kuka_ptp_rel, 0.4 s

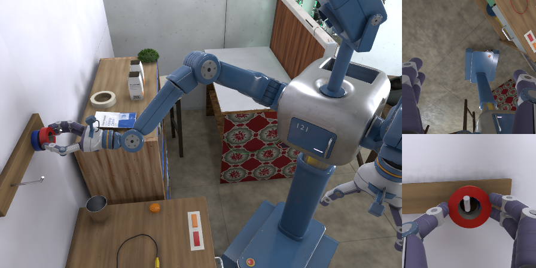R joints 131 24 72 29 55 52, 781 -570 1324, 70 -70 15, -71 -70 0, 53, tips 0 -35 145, 12 35 146, -12 35 146. L joints 161 0 68 0 -93 90, 548 225 1380, 0 0 -100, 0 -100 0, 126, tips 0 75 145, 12 -74 147, -12 -74 147. Torso joints 817. Camera 1018 183 1901, -59 -47 -65, -62 78 0

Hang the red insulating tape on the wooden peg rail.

R: PTP_REL {A1 -1.14, A2 0.08, A3 -1.09, A4 -0.17, A5 -0.30, A6 0.45}
R: GRIP(37.9)
L: PTP_REL {A1 -0.22, A2 -0.12, A3 -0.28, A4 0.08, A5 -0.10, A6 0.04}
